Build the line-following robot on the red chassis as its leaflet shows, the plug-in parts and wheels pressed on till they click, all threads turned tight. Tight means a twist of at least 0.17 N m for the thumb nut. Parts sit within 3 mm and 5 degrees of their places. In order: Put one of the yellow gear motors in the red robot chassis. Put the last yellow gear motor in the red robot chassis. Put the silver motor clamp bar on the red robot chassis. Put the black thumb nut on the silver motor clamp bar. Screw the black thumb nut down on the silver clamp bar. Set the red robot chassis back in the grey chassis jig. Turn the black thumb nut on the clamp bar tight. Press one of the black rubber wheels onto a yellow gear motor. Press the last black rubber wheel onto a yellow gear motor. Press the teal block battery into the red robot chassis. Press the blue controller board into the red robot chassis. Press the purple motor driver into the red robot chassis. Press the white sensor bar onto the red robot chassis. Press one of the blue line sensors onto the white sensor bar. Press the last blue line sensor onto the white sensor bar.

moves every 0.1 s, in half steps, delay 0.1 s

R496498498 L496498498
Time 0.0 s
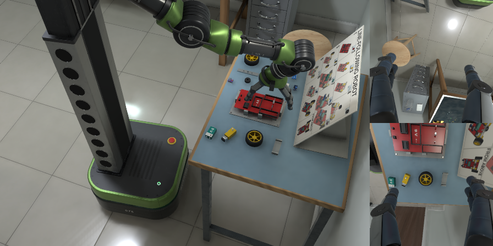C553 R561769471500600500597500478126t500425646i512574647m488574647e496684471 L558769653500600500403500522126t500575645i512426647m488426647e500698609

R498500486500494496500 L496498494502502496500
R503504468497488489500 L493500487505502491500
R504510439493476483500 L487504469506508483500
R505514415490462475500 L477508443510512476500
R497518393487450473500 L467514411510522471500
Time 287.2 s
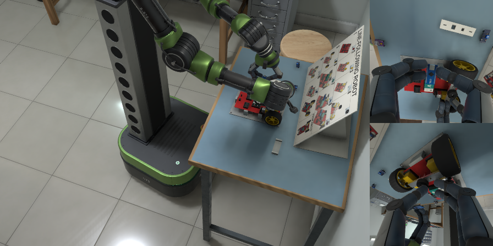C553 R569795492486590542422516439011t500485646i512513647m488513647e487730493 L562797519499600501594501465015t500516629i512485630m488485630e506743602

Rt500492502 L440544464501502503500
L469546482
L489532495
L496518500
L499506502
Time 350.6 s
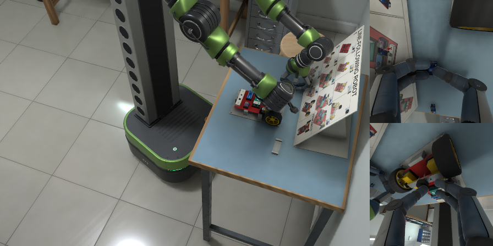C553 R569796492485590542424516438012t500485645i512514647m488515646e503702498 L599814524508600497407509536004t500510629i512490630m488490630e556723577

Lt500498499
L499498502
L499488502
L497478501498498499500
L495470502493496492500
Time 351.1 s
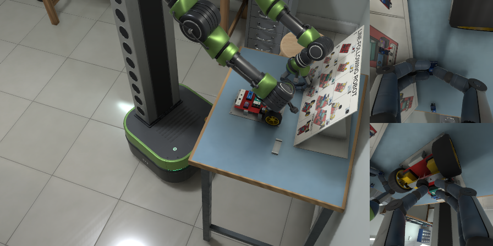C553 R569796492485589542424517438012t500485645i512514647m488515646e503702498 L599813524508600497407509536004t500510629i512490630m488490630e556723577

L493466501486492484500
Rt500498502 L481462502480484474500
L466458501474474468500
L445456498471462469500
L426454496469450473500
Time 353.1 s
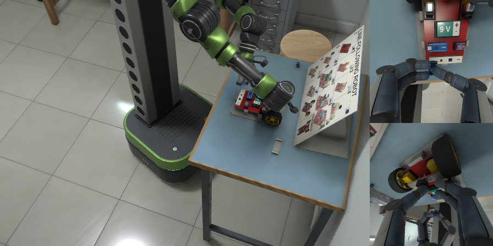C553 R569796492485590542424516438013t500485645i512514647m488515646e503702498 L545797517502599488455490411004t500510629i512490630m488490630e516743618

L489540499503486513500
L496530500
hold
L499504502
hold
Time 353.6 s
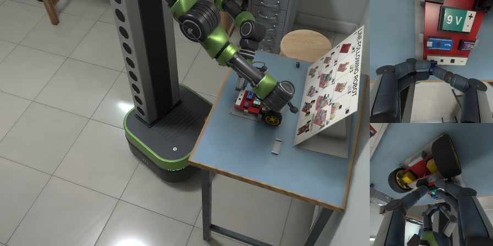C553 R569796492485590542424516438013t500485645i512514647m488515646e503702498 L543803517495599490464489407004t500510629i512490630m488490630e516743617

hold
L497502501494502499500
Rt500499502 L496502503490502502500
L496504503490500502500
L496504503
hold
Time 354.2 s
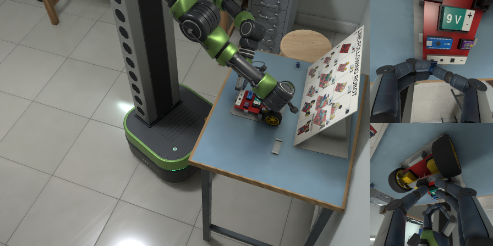C553 R569796492485590542424517438012t500485646i512514647m488515646e503702498 L542804517494599486464485408004t500510629i512490630m488490630e516743619

L500504500
Rt500498500 L500502500
hold
hold
hold
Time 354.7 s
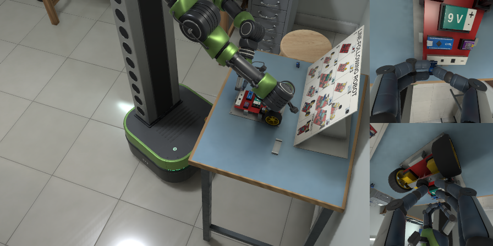C553 R569796492485590542424516438012t500485645i512514647m488515646e503702498 L542804517494599485464484408004t500510629i512490630m488490630e515743619

hold
L497500501
Rt500499501 L497502501499498502500
hold
L499506502
L499508502
L499508502
hold
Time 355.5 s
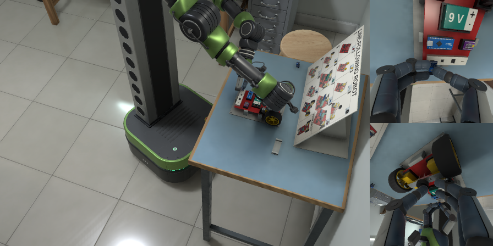C553 R569796492485590542424516438012t500485645i512514647m488515646e503702498 L542805517493599484465483408004t500510629i512490630m488490630e515743620

L499506502
hold
hold
L499506502
L499508502
L499510502
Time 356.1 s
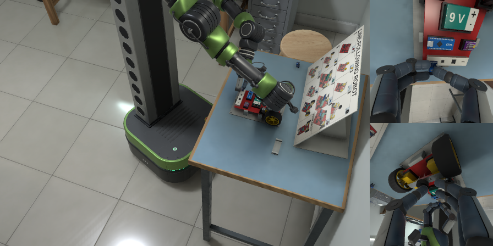C553 R569796492485590542424516438012t500485645i512514647m488515646e503702498 L542805517493599484465483408003t500510628i512490629m488490629e515743620

L499510502
L499512502
L499512502
hold
hold
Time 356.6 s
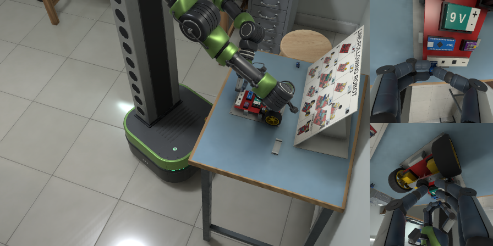C553 R569796492485590542424516438012t500485645i512514647m488515646e503702498 L542806517493598484465483408003t500511628i512490629m488490629e515743619

hold
hold
L499504502
L499502502
L499500502
L497498501
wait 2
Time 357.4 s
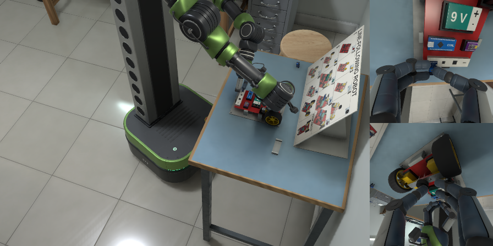C553 R569796492485590542424516438012t500485645i512514647m488515646e503702498 L542806517493599484465483408004t500510629i512490630m488490630e515743619

hold
Lt500499500i500501500m500501500
Lt500500499i500501500m500501500
Lt500502500i500498500m500498500
Lt500503500i500497500m500497500
Lt500504500i500495500m500495500
Lt500508500i500492500m500492500
hold
Lt500505501i500495501m500495501
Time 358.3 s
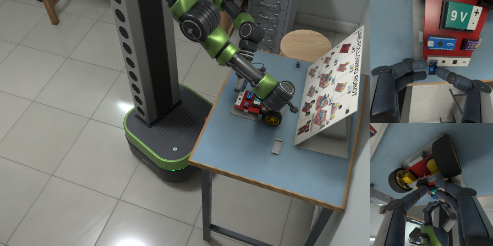C553 R569796492485590542424516438012t500485645i512514647m488515646e503702498 L542806517493599484465483408016t500517629i512484630m488484630e515743620

Lt500503501
hold
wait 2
L500476500
L502456501499502497500
L503448504495514484500
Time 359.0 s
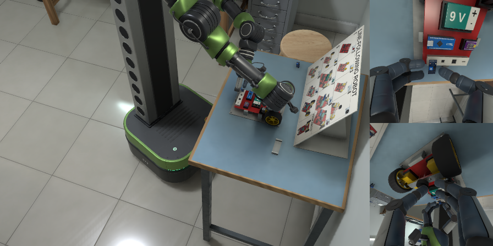C553 R569796492485590542424516438012t500485645i512514647m488515646e503702498 L542805517494599484465483408024t500521630i512481631m488481631e515743620

L504456506489526469500
L510466512485538454500
Rt500499502 L516472517485544447500
L523476521485546441500
L528482524488548440500
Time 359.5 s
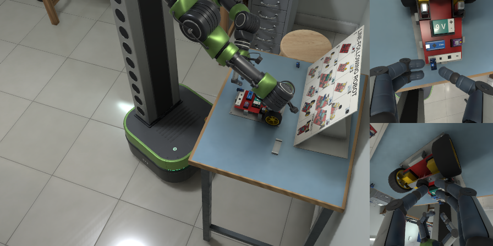C553 R569796492485590542424517438012t500485646i512514647m488515646e503702498 L545796519515596476442489420024t500521630i512481631m488481631e513743625

L530486524491548439500
Rt500498500 L532488525494550438500
L534490526496550437500
L535492527498550438500
L536494525500550439500
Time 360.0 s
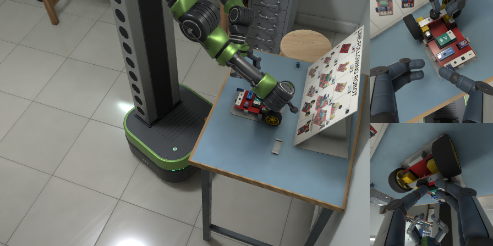C553 R569796492485590542424516438012t500485646i512514647m488515646e503702498 L552793524544581460418517445024t500521630i512481631m488481631e509742634

L535494527503550438500
L537496528504550439500
L537496528507550438500
L540498527509552439500
L540498527511552440500
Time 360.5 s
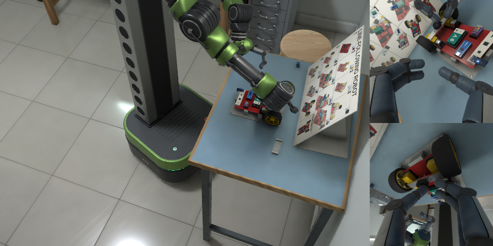C553 R569796492485590542424516438012t500485645i512514647m488515646e503702498 L561792529557559443420555477024t500521630i512481631m488481631e505740641

L542498528514552442500
L541500530517550441500
L542498528519550442500
L542500528520552443500
L543500529522552444500
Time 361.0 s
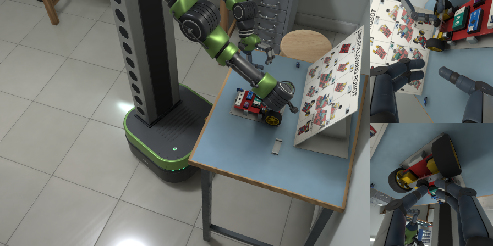C553 R569796492485590542424516438012t500485645i512514647m488515646e503702498 L569791534554543427447584511024t500521630i512481631m488481631e500739643

L540500527525550448500
L528500519519534463500
Rt500499501
L504500505504506493500
hold
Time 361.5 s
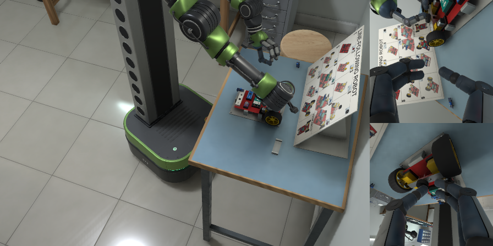C553 R569796492485590542424516438012t500485645i512514647m488515646e503702498 L576791538544539419478592533024t500521630i512481631m488481631e496739640

hold
hold
hold
L513498509511516483500
L528498516519534467500
L540498523527548456500
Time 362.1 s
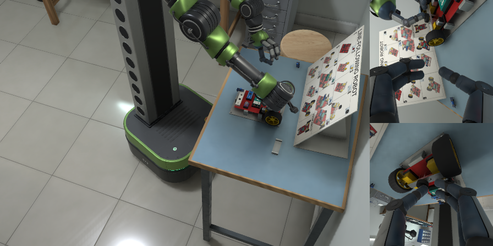C553 R569796492485590542424516438012t500485646i512514647m488515646e503702498 L577791539542539418484592536024t500521630i512481631m488481631e496739640

L544500525533552454500
L543500526535554453500
L543502526539554455500
L541502526540554458500
L542502524541554460500
